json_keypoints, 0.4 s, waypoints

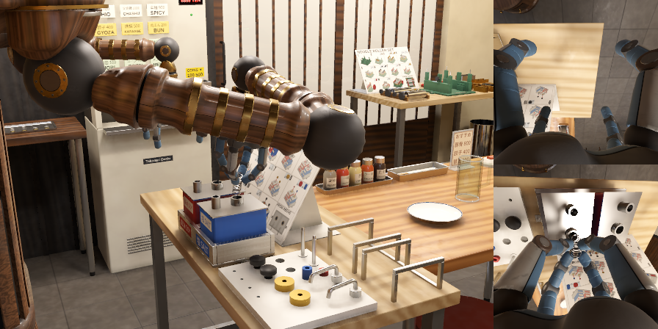R 521 78 196, 1 29 -96, 71 67 21, 18, tips 0 -19 179, 19 0 178, 0 19 179, -19 -1 179. L 498 570 194, 1 -1 -100, -70 71 -1, 176, tips 0 98 179, 97 0 179, 0 -98 179, -98 0 179. Base. Camera -26 -1191 639, 39 87 -29, 91 -42 -2
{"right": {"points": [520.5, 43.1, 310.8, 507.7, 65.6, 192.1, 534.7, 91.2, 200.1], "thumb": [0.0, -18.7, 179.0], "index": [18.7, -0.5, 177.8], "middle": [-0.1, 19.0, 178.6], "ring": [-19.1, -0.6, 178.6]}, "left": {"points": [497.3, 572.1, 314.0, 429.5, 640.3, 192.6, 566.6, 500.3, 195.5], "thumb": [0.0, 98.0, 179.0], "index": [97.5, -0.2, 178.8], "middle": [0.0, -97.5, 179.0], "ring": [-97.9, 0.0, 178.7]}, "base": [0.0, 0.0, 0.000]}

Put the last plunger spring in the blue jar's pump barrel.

{"right": {"points": [520.3, 42.9, 302.1, 512.9, 68.9, 184.6, 529.1, 84.3, 189.2], "thumb": [0.0, -13.3, 176.4], "index": [11.2, -1.3, 173.7], "middle": [0.8, 11.9, 175.3], "ring": [-13.2, -1.3, 175.5]}, "left": {"points": [497.4, 572.2, 314.2, 429.5, 640.7, 193.0, 566.7, 500.6, 195.6], "thumb": [0.0, 98.3, 179.2], "index": [97.5, -0.1, 178.8], "middle": [0.8, -98.4, 179.4], "ring": [-98.1, 0.7, 178.6]}, "base": [-0.1, 0.4, 0.000]}
